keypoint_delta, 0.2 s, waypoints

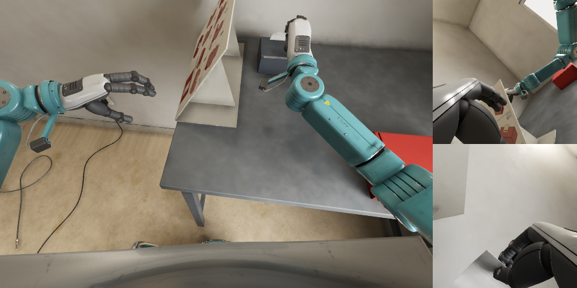R 203 341 557, 8 45 89, 5 -89 45, 0, tips 15 42 123, 21 52 125, 4 53 125. L -177 356 309, 66 71 23, -68 70 -21, 85, tips 15 3 125, 21 -97 126, 4 -96 126. Base. Camera 1370, 0 86 50, 100 0 0

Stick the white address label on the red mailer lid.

R499500500502501500502501500t501510496i500493497m500496498 L501500500502498500496504499t500500500i500501500m500499500 B500500500
